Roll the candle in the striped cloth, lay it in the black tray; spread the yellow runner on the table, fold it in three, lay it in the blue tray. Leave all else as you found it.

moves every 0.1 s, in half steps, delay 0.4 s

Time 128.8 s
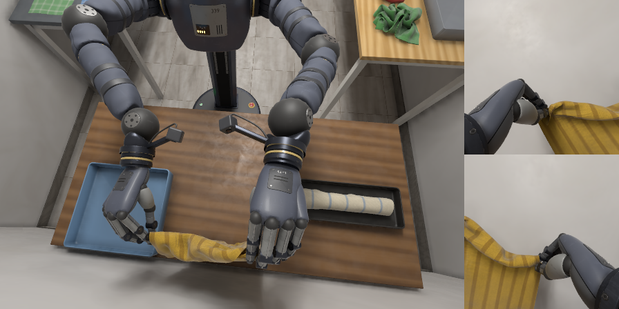C571 R459614247527563427461438432000t514538625i520551626m503546625r488547622l472548609e410599365 L509592242481557420513582556000t514461625i518448626m503447625r488453622l473451610e556617358

hold
hold
hold
hold
hold
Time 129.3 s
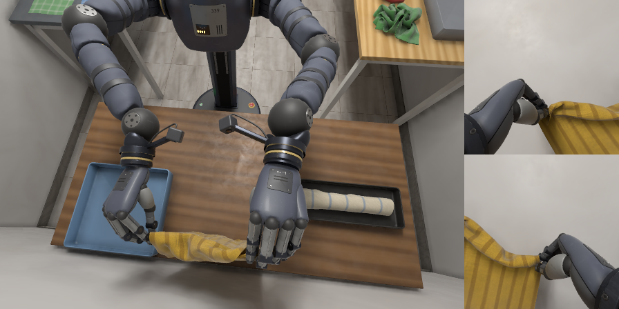C571 R459614247527563427461438432000t514538625i520551626m503546625r488547622l472548609e410599365 L508592242481557420513582556000t514461625i518448626m503447625r488453622l473451610e556617358

hold
hold
hold
hold
hold
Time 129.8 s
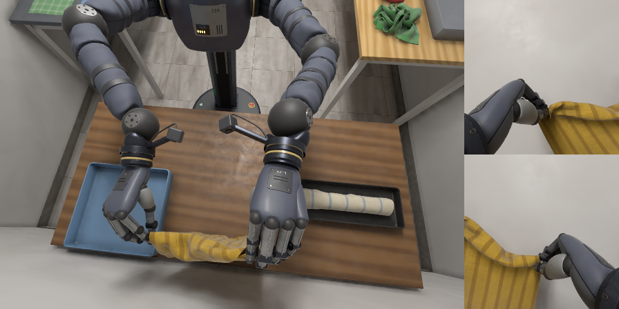C571 R459614247527563427461438432000t514538625i520551626m503546625r488547622l472548609e410599365 L508592242481557420513582556000t514461625i518448626m503447625r488453622l473451610e556617358

hold
hold
hold
hold
hold
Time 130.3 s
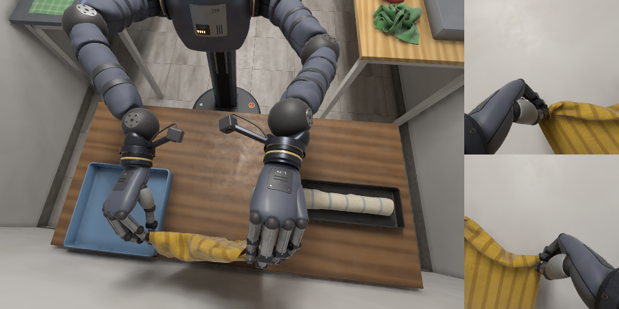C571 R459614247527563427461438432000t514538625i520551626m503546625r488547622l472548609e410599365 L508592242481557420513582556000t514461625i518448626m503447625r488453622l473451610e556617358

hold
hold
hold
hold
hold
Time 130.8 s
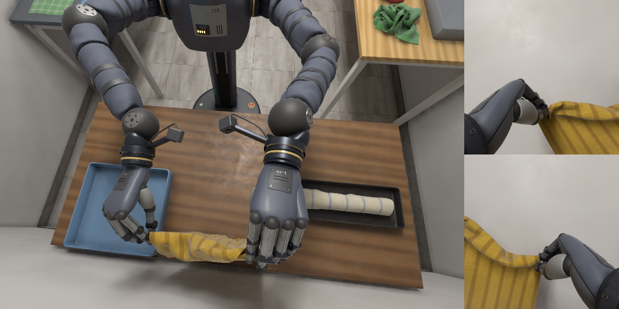C571 R459614247527563427461438432000t514538625i520551626m503546625r488547622l472548609e410599365 L508592242481557420513582556000t514461625i518448626m503447625r488453622l473451610e556617358

hold
hold
hold
hold
hold
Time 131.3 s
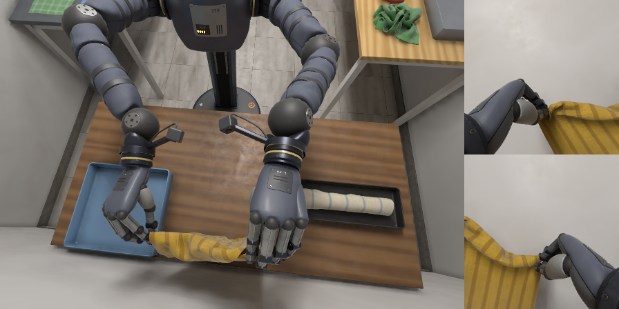C571 R459614247527563427461438432000t514538625i520551626m503546625r488547622l472548609e410599365 L508592242481557420513582556000t514461625i518448626m503447625r488453622l473451610e556617358

hold
hold
hold
hold
hold
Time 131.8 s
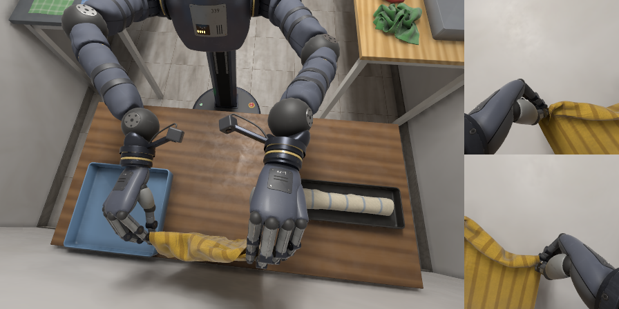C571 R459614247527563427461438432000t514538625i520551626m503546625r488547622l472548609e410599365 L508592242481557420513582556000t514461625i518448626m503447625r488453622l473451610e556617358

R498502501 L501504502
R496506505 L500510504502500499500
R493516512502500499500 L503520512504500500500
R492522521505498497500 L503530524508500497500
R494530539511494495500 L506538543512500497500
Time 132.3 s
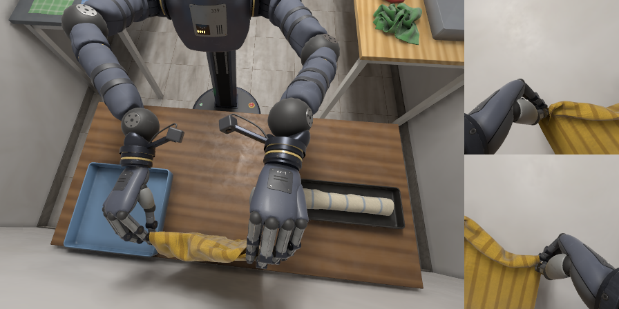C571 R459614247527563427461438432000t514538625i520551626m503546625r488547622l472548609e410599365 L508592242481557420513582556000t514461625i518448626m503447625r488453622l473451610e556617358

R499538558515490493500 L506542562517500496500e562510522
R501544573515490490500 L507546578521502496500
R505546582518488491500 L507546588523502495500
R506550584522486490500 L508552590525500494500
R506552584522486490500 L506554591525500494500
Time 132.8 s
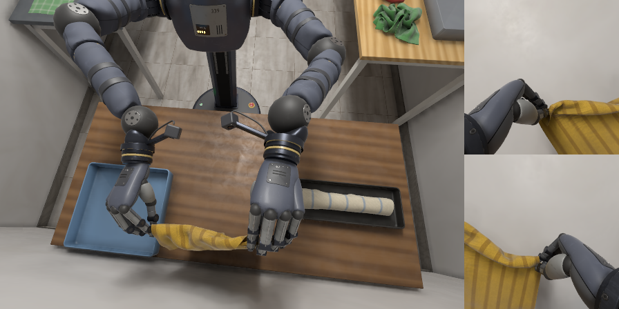C571 R458621253531566431461443428000t514538625i520551626m503546625r488547622l472548609e401598368 L510600249483563424514578561000t515461625i518448626m503447625r488453622l473451610e566621361

R504556585522486490500e449498528 L507554593523500495500e550504534
R504556585522484490500e453500527 L507556593523500495500e549502535
R506558584521484492500 L509558592523502495500
R506562579521484492500 L507560588523502495500
R505568575521484489500 L506568584525500494500
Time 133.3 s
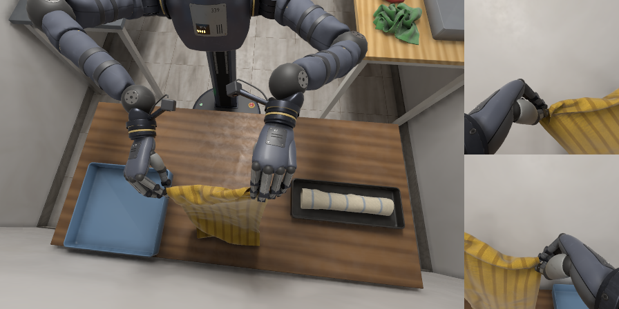C571 R460634276544573448466460415000t514539625i520551626m503546625r488547622l472548609e385597375 L512614273486578439518563576000t515461625i518448626m503447625r488453622l473451610e582624370

R505572571520484487500 L506574579526500496500
R504574569519484488500e464534511 L505574578526500496500
R504576566519482488500e467532512 L506576577525500494500
R505576563519482488500 L506578577525500494500
R503578560516484488500 L506580572523502495500e523512525
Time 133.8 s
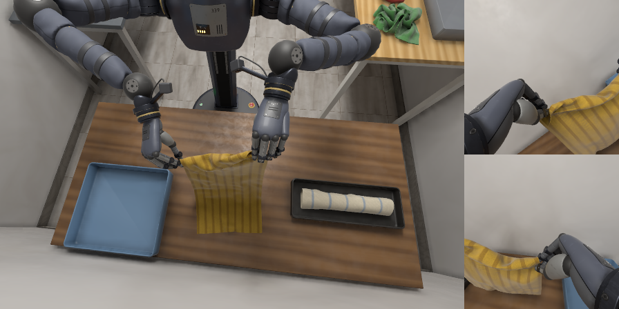C571 R462651298558576470476480405000t514539625i520551626m503546625r488547622l472548609e373603380 L514632298490589456520545587000t515461625i518448626m503447625r488453622l473451610e592627378

R502580556514486489500 L505586568523502495500e519512523
R503582553514486489500e474568504 L505588563523500495500
R502580548513484487500e472578508 L505588563523500495500
R503580546513484487500e476580511 L505590563520500494500
R502574541511488488500e481572512 L504588559518500495500
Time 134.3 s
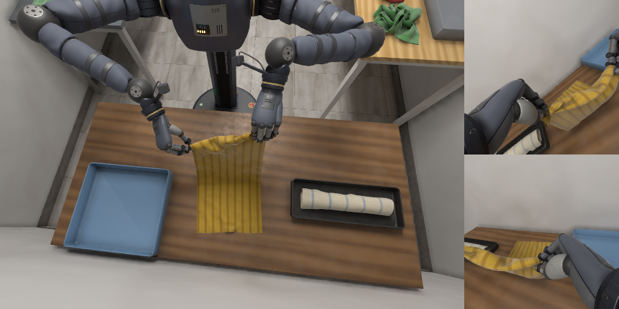C571 R463672317569572491489498401000t514539625i520552626m503547625r488547622l472548609e365616382 L516653319494597475522525594000t514461625i518448626m503447625r488453622l473451610e598631385

R503568538510488489500 L505586556517500496500
R502556529506490491500e490558514 L504582552512500497500
R501548523505492492500 L504580547511500498500
R499540517505494492500 L504578543
R500532512505496492500e497528507 L503576538504500500500
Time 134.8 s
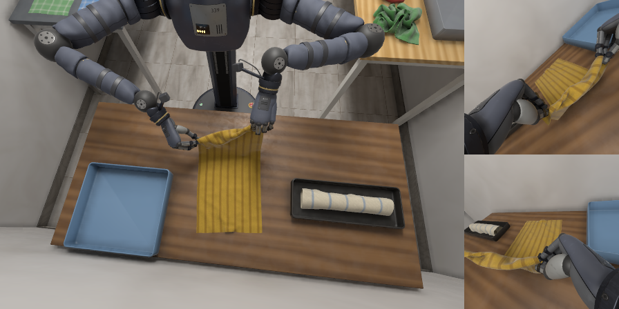C571 R464693330577563509503510401000t514539625i520552626m503547625r488547622l472548609e359635384 L518678337498600494523506597000t514461625i518448626m503447625r488453622l473451610e602638389

R501528509504496495500e498532508 L503572534
R500524507502496496500e500524504 L503566531502500499500
R500518507e499518506 L502558525
R500514507501498497500e500516504 L502552518
R499510503 L500542512498500501500
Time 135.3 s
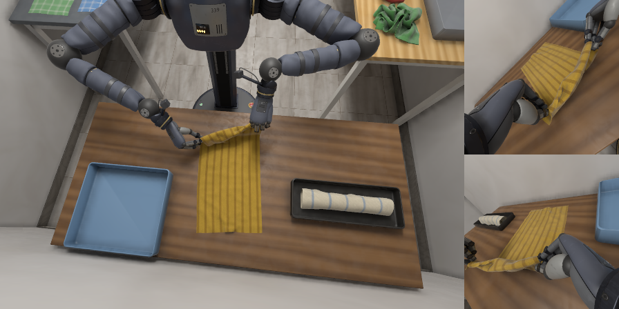C571 R465704336580557517510514402000t514539625i520552626m503547625r488547622l472548609e358646387 L519699349500600501523499597000t514461625i518448626m503447625r488453622l473451610e603646394

R500508500 L501534509
R500504500 L502524506
L502516503
hold
L500500500499500498500
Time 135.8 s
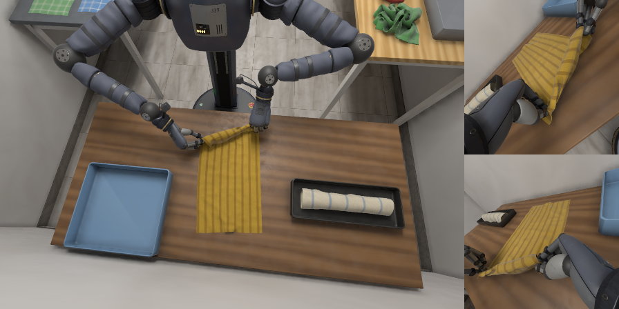C571 R465709337581555519513515402000t514539625i520552626m503547625r488547622l472548609e358649388 L519713354500600501523499597000t514461625i518448626m503447625r488453622l473451610e603652396

hold
hold
hold
R502500503499500498500l500501500 L500500500
R503500505500500496500t503516494i500491497m501500499r499505500l499505500
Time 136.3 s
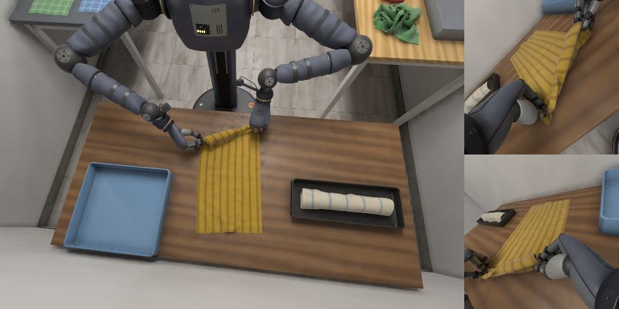C571 R465709337581555519513515402000t514539625i520552626m503547625r488547622l472548609e358649388 L519716355500600500523500597000t514461625i518448626m503447625r488453622l473451610e603653396

R504498507499500491500t502501498i501506501m500511501r500509500l499512501
R508498509500500488500t501490499i500512499m500516500r499520502l500517500
R512498511500500488500t500488500i500514500m501514500r500514501
R515498509500500488500t500489501i500510499m501509500r500508499
R517498508500500488500t500496500i500505499l501503500
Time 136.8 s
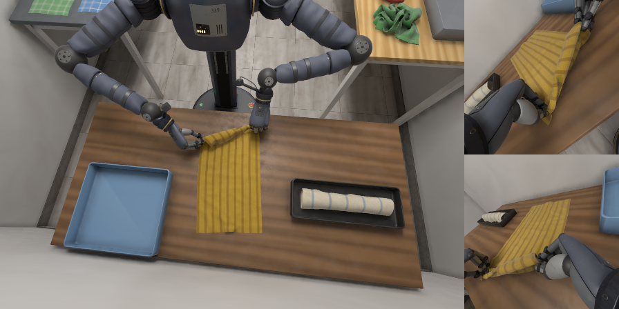C571 R465709338583553519513514402000t515540625i521552626m503548625r487550622l472552609e357652389 L519716355500600500523500597000t514461625i518448626m503447625r488453622l473451610e603653396

R520498509500498488500t500499500
R519498514501496490500e504528510
R515500519502496492500e501526513
R508500528502496492500e497516514
R502500537500496493500
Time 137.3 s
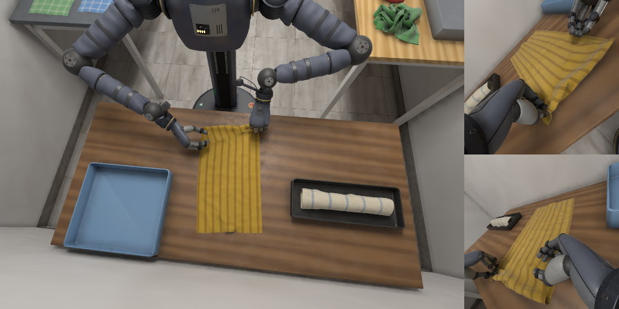C571 R469708340588544519515512402022t515528624i521565625m504565626r487565621l472567609e358660392 L519716355500600500523500597000t514461625i518448626m503447625r488453622l473451610e603653396

R499500539501496494500
R497500540502496496500
R497500540501496497500
R497500540501496497500
R498500530502496499500
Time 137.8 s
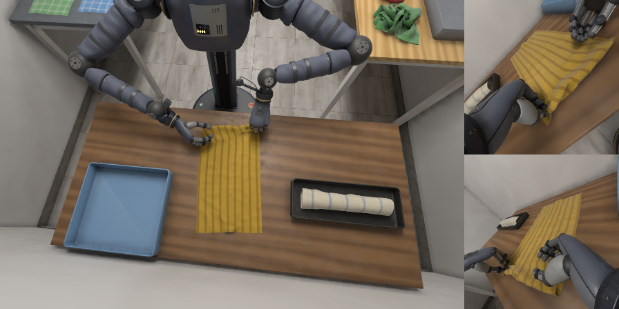C571 R472708348590537522519512403022t515528624i521566625m504565626r487565621l473568609e357664397 L519716355500600500523500597000t514461625i518448626m503447625r488453622l473451610e603653396

R497500518
R499500510
hold
hold
hold
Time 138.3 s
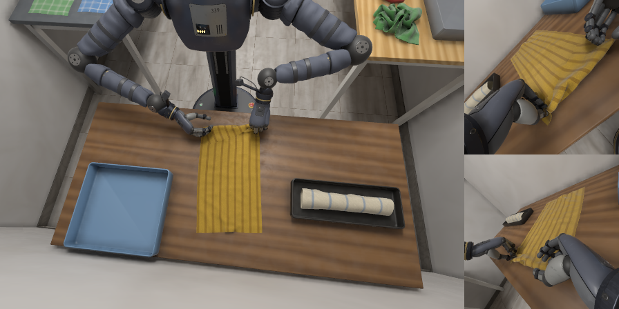C571 R471708357590535526523513403022t515528624i521566625m504565626r487565621l473568609e354665402 L519716355500600500523500597000t514461625i518448626m503447625r488453622l473451610e603653396

R501498497499500503500
R501496494498502508500
R500492493496502517500
R501488490496504524500e502494492
R502484485496504531500e508494483
R504482483495504534500e513490473
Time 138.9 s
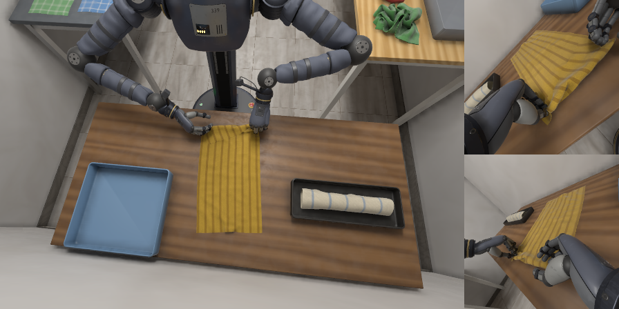C571 R471707357589537526522513403022t515528624i521566625m504565626r487565621l473568609e354665402 L519716355500600500523500597000t514461625i518448626m503447625r488453622l473451610e603653396

R505484482494504535500e517486463
R504488481494504535500e523484457
R507492481493502533500e528486454
R509498480491502534500
R509504480491500534500
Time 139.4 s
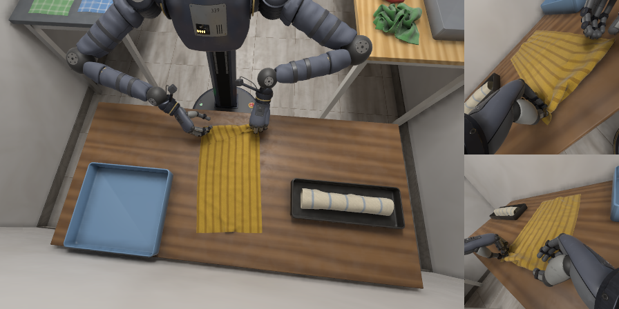C571 R471705354578559521515514402022t515528624i521566625m504565626r487565621l473568609e356662396 L519716355500600500523500597000t514461625i518448626m503447625r488453622l473451610e603653396

R509506477491498534500
R511506476492500536500
R512506478490500537500
R512508478489498535500
R512508478491498534500
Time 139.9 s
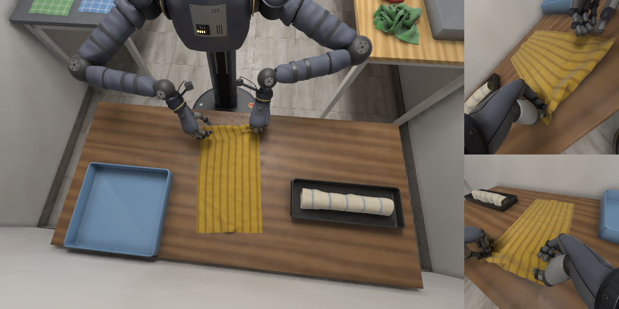C571 R472705348555582514510511401022t515528624i521566625m504565626r487565621l473568609e365659383 L519716355500600500523500597000t514461625i518448626m503447625r488453622l473451610e603653396

R510508479491500534500
R510508479490500533500
R511508481492500531500
R511506484494500528500
R507504488496500519500
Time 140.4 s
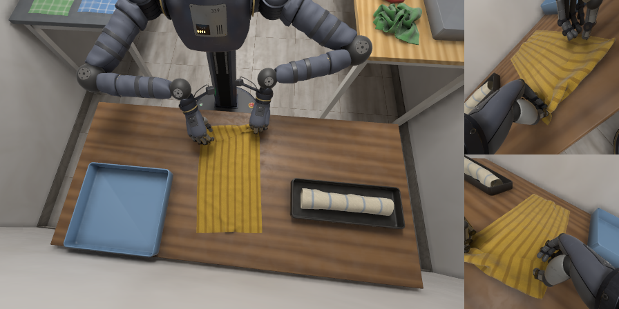C571 R474707341525597507508505400022t515528624i521566625m504565626r487565621l473568609e380655370 L519716355500600500523500597000t514461625i518448626m503447625r488453622l473451610e603653396

R503502493496498512500
R501502497
hold
R500500500
hold
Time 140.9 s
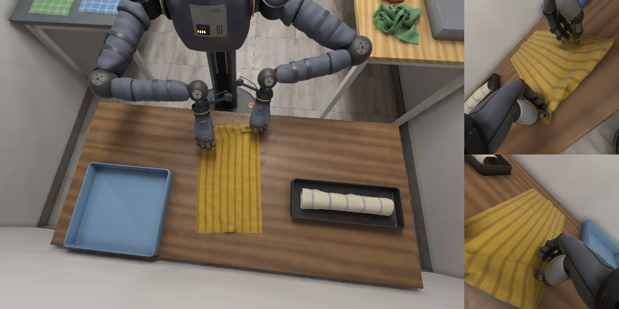C571 R475709337501600501508501400022t515528624i521566625m504565626r487565621l473568609e392652364 L519716355500600500523500597000t514461625i518448626m503447625r488453622l473451610e603654396

R500502500
R500512500
R500524500
R500532500
R500536500
R501528502
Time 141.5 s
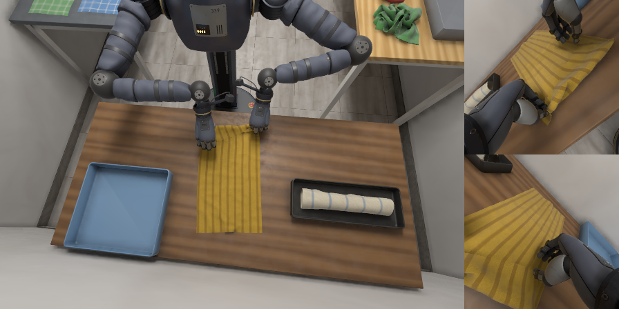C571 R475711336500600500509500400022t515528624i521566625m504565626r487565621l473568609e392653364 L519716355500600500523500597000t514461625i518448626m503447625r488453622l473451610e603653396

R501516502t500496500i500504500m500505499r500505500l500505500
R499512503t501494500i500505500m500506500r500506500
R498512504
R497510507t501489501i500506500m500505500r500505500l500504500
R498510508t501487502i500507501m500507501l500504500
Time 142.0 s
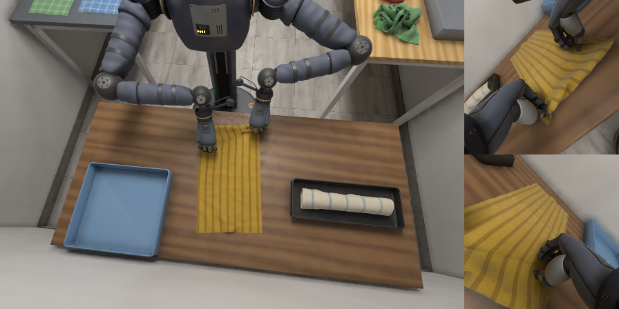C571 R476717336500600500509500400023t514528624i521567625m504566625r487567621l473569609e393656364 L519716355500600500523500597000t514461625i518448626m503447625r488453622l473451610e603653396

R499510510t501483502i500509501m499509501r500505500l500505500
R498510511t501483502i500508501m499508501
R496510509t501480501i500510500m500509500r500504500l500505500
R496512509t501482500i500507500
R498512511t501480499i500506499m500508499r500505500l500505500
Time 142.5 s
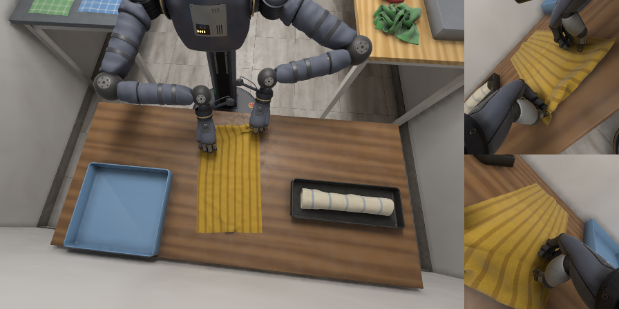C571 R476717337500600500508500400034t515525624i521573625m504574625r487575621l473576610e393656365 L519716355500600500523500597000t514461625i518448626m503447625r488453622l473451610e603654396

R498512511t501482499i500503500m500507500r500506500l500505500
R498510511t501484499m500507500l500505500
R498510511t500485498i500505500m500507500r500506500l500505500
R498510508t500494500i500499500m500503501r500501500l500501500
R498510508t499503501i500497500m500500501r500496500l500497500
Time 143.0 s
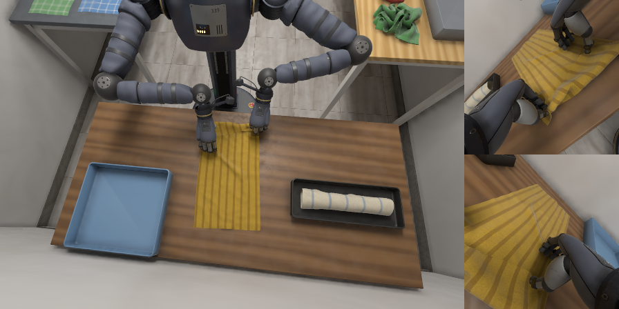C571 R475717339501600500509500400062t516507624i521583625m504585624r487582621l472584610e392657365 L519716355500600500523500597000t514461625i518448626m503447625r488453622l473451610e603654396

R498508508i500499501r500502500l500501500
R496510509t499506501i500499500r500499500l500500499
R496510509i500501500m500499500r500502500l500501499
R496510509t499501500i500506500m500502500r500506500l500505498
R498510508t499499500i500509500m500504500r500510500l500507498
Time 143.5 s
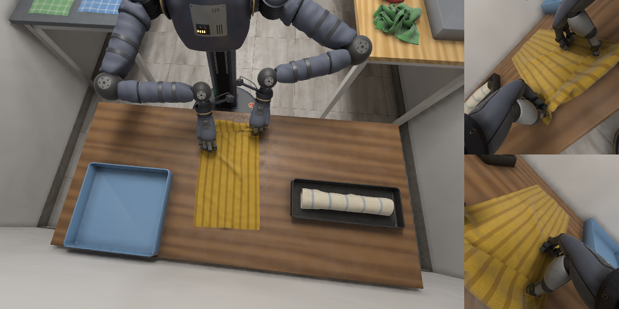C571 R475717341500600499509499400075t516498624i521585625m504590625r487583621l472586610e392657365 L519716355500600500523500597000t514461625i518448626m503447625r488453622l473451610e603653396

R498510508l501504499
R496510509t499493500i500506500m500507501r501507500l501504499
R496510509t499494500i500503500r500503500l500502500
R496510509t499489499i500505500m501509500r500506500l500505498
R498512511m501509500r500504500l499505498
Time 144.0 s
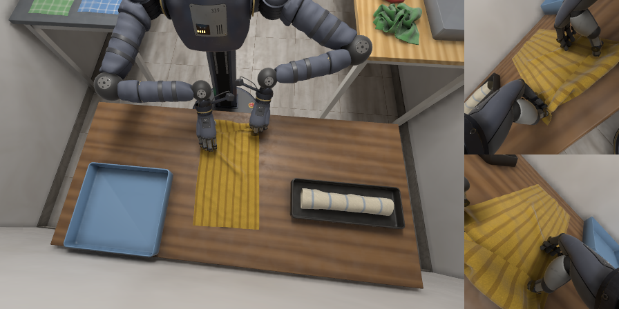C571 R475717342500600500508500400076t515502624i521593626m504593625r487593622l472593607e392657365 L519716355500600500523500597000t514461625i518448626m503447625r488453622l473451610e603653396

R498512511t500485497i500505500m500512500r500506500l499506497
R496512509t501487496m500510499
R497510507t501488495i500504499m500512499r500505500l500504498
R499510506t501493496i500503499l500503498
R499508506t501497499i500503499m500507500r500503500
